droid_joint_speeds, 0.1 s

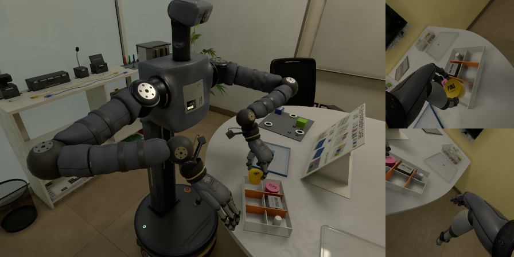R joints 47 81 -50 133 60 -63 41, 440 -281 175, 0 0 -100, 97 26 0, 96, tips 15 -12 123, 21 106 124, 4 106 125, -13 107 122, -28 104 102. L joints 82 28 -102 127 38 -83 93, 430 24 107, 0 1 -100, -98 21 0, 33, tips 15 -13 125, 15 -78 125, 6 -45 62, -10 -43 56, -22 -42 51. Torso joints 645. Base. Camera 653 -647 705, -55 66 -52, 76 65 2

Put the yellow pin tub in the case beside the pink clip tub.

[-0.01, 0.03, 0.00, -0.01, 0.02, 0.04, -0.02, 0.00, 0.000, 0.000, 0.000, 0.000, 0.000, 0.000, 0.000, 0.000, 0.000, 0.000, 0.000, 0.000, 0.000, 0.000, 0.000, -0.01, -0.04, -0.01, -0.02, -0.01, -0.01, 0.01, 0.82, 0.000, 0.000, 0.000, 0.000, 0.000, 0.000, 0.000, 0.000, 0.000, 0.000, 0.000, 0.000, 0.000, 0.000, 0.000, 0.000, 0.000, 0.000, 0.00]
